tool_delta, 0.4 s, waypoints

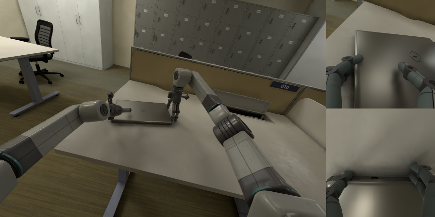R 130 438 679, -4 100 -2, 24 -1 -97, 112, tips 0 -65 146, 12 64 147, -12 64 146. L -149 421 604, 20 49 85, 97 -22 -10, 73, tips 0 43 146, 12 -41 147, -12 -55 145. Camera 455, 10 52 85, 98 -18 0

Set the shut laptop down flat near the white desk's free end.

R511500499501499497514t500485498i500510500m500514500 L497485487494500498522t500528500i500472500m500526506
